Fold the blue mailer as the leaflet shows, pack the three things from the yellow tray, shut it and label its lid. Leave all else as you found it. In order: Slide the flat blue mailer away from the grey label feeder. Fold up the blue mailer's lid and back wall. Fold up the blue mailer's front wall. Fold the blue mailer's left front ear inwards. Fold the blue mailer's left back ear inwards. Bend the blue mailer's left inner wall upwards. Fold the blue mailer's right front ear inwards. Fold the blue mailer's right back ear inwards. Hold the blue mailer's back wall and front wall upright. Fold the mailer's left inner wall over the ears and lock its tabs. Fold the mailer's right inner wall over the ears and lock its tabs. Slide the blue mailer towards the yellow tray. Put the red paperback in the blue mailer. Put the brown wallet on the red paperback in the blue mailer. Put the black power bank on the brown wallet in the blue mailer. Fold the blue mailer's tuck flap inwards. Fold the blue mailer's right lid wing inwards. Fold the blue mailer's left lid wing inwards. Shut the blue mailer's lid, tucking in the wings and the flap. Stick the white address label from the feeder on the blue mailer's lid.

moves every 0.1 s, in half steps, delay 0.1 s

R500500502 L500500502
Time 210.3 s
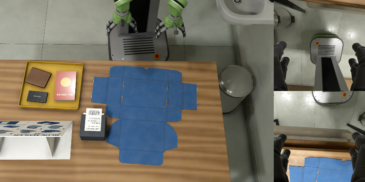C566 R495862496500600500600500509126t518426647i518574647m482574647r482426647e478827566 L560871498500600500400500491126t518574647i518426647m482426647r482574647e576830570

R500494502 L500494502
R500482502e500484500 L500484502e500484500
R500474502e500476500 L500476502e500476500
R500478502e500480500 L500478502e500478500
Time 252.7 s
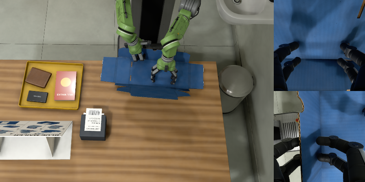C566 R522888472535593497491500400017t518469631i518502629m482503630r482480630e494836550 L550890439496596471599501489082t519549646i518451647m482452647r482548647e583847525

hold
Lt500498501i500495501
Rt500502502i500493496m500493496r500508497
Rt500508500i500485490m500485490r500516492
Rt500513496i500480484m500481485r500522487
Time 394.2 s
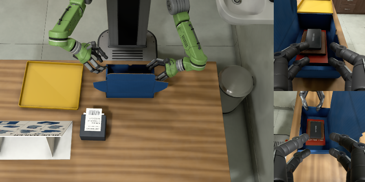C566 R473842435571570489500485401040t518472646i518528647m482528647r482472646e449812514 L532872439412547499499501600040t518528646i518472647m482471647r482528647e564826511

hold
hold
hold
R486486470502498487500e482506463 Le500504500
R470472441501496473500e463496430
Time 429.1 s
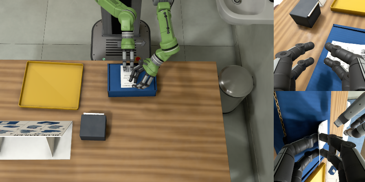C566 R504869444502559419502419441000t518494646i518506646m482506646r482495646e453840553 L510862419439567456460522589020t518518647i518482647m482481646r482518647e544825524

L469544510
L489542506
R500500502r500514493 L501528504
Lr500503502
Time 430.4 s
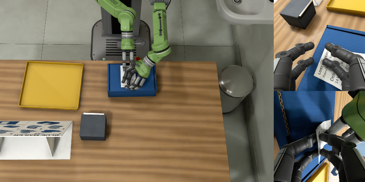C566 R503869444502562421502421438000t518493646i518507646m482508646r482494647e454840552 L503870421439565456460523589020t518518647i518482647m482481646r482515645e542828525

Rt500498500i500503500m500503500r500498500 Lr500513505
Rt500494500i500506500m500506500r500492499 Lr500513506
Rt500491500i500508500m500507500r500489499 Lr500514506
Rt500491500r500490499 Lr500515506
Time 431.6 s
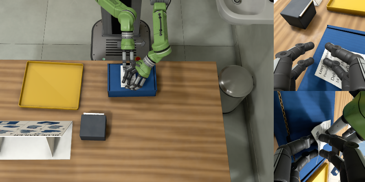C566 R503869444502562421502421438001t518488644i518506642m482506643r482491644e454840552 L504869421439566456460523589020t518518647i518482647m482481646r482517646e542828525

R500492549t501500500i500502502m500501501r500501499 Lr500517505
R493486565i500503502m500502501r500499500
R467480570504500501500t500497502i500507502m500506502r500496501
R439474561508500500500t500495502i500509502m500510502r500492502 L500528508
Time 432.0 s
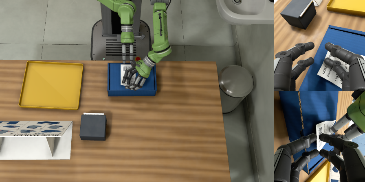C566 R502867455502562421502421438003t519488645i518508644m482507644r482491645e450840558 L504869421439565456460523589020t518518647i518482647m482481646r482518646e542828525

R418470537510500500500m500508502 L500526522
R404466511513502502500r500496501 L500524539
R401464496513502502500 L501522553r500520505
R402462491511500502500 L500520561r500523505
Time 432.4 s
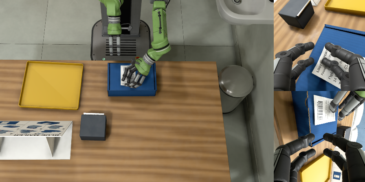C566 R484861462502568427502427432016t519484647i518516646m482516646r482484647e441838568 L503870425439565455460523588020t518518647i518482647m482481646r482513646e542830529

R402462489511500502500 L501520563r500524505
R401462487513502502500 L500518561r500525505
R400464488513502502500 L497520558r500526505
R408466488511502502500 L499514553r500527505
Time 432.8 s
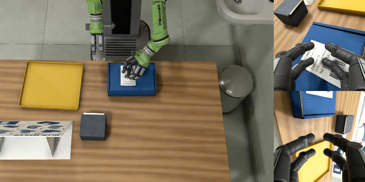C566 R466854460502573432502432427016t519483647i518516646m482516647r482483647e441834571 L503870435439565455460524588020t518518647i518482647m482481646r482514646e542832540

R443478493 L507480535r500527505
R479492498 L522444518
L550432506r500507500
R502500502500500500500 L577444509r500485497
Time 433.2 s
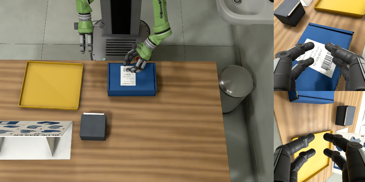C566 R453850458502577436502436424016t519483647i518516646m482516647r482483647e443832569 L506862442440566456460523589020t518518647i518482647m482481646r482539651e542831546

L592456510r500481496
L596460511r500485497
L596462511r500492498
L596462509
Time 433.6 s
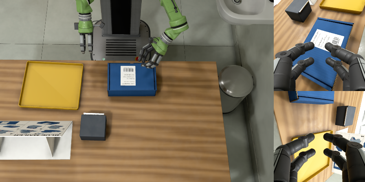C566 R453850458502577436502436423016t519483647i518516646m482516647r482483647e443832568 L526854444439566456460522589020t518518647i518482647m482481646r482521647e546828546

Re500498500 L596462509e530484478
L589464508
L557476507
L521490504
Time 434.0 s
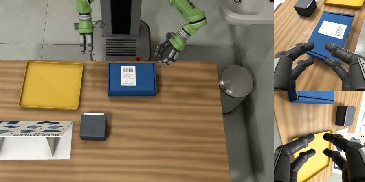C566 R453850458502577436502436423016t519483647i518516646m482516647r482483647e443832569 L544846445439566456460523589020t518518647i518482647m482481646r482519647e552824542

L502498502
hold
L498498502
hold
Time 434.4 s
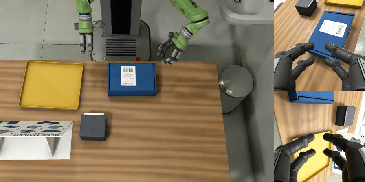C566 R453850458502577436502436423016t519483647i518516646m482516647r482483647e443832569 L546846445439566456460522589020t518518647i518482647m482481646r482519647e553823541

hold
hold
R498500500
hold
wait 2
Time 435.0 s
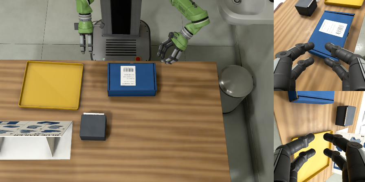C566 R453850458502577436502436423016t519483647i518516646m482516647r482483647e443832568 L546846445439566456460522589020t518518647i518482647m482481646r482519647e553823541

Rt500494500i500506501m500506500r500494500 Lt500506500i500494500m500495500r500505500
Rt500489500i500512501m500512500r500489500 Lt500511500i500489500m500489500r500511500
Rt500485500i500516500m500516500r500484500 Lt500515500i500484500m500485500r500516500
Rt500483500i500518500m500518500r500483500 Lt500517500i500482500m500483500r500518500
Rt500483500i500518500m500518500r500482500 Lt500517500i500482500m500482500r500517500
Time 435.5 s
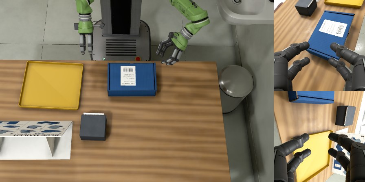C566 R453850458502577436502436423043t519470647i518529647m482529647r482471647e443832568 L546846445439566456460522589046t518532647i518469647m482469647r482531647e553823541

Rt500487500i500514500m500514500r500486500
Rm500508500 Lm500493500
hold
hold
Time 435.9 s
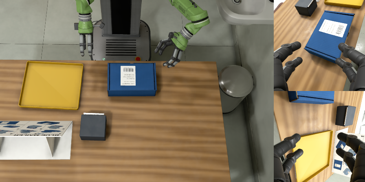C566 R453850458502577436502436423073t519455647i518544647m482544647r482456647e443832568 L546846445439566456460522589074t518545647i518455647m482455647r482544647e553823541

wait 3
L463514467
L426528429
L411536414500502500500
L411536414
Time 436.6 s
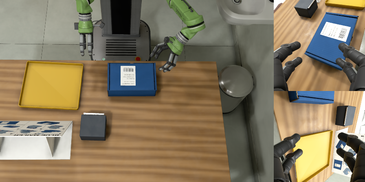C566 R453850458502576436502436424075t519454647i518545647m482545647r482455647e443832568 L538849438439566457461522589076t518546647i518454647m482455647r482545647e552824536

L409536414
L408536421
L402546442
L405556466
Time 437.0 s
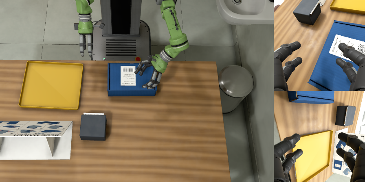C566 R453850458502577436502436423075t519454647i518545647m482545647r482455647e443832568 L519857420438567458462521590076t518546647i518454647m482455647r482545647e548823522

L438548486
L477532497
L498524502
L503522504
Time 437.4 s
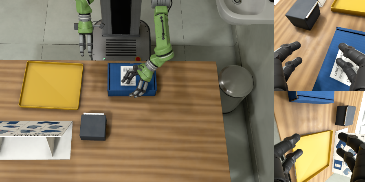C566 R453850458502577436502436423075t519454647i518545647m482545647r482455647e443832569 L506867415439566457461522590076t518546647i518454647m482455647r482545647e543825519

L503520504r500501500
hold
hold
Lr500502501
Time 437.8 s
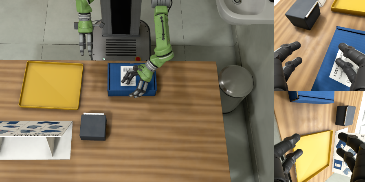C566 R453850458502576436502436424075t519454647i518545647m482545647r482455647e443832568 L505868415438566457461522589076t518546647i518454647m482455647r482544646e543825518

R502500500 Lr500502501
Lr500502502
Lr500503502
L502518512
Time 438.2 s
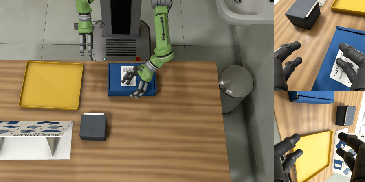C566 R453850458502576436502436424075t519454647i518545647m482545647r482455647e443832568 L506868415438566457460521589076t518546647i518454647m482455647r482544646e543825518

L502518518
L501518524
L504510530r500508500
L517476531r500512500
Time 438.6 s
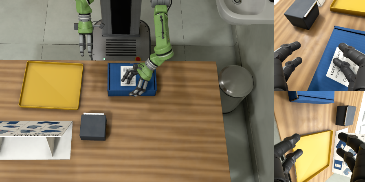C566 R453850458502577436502436423075t519454647i518545647m482545647r482455647e443832568 L505868416438566456460522589076t518546647i518454647m482455647r482538647e543826521

L533440530r500514500
L556430534r500505500
L577448548r500498500
L588460551500502500500r500496500
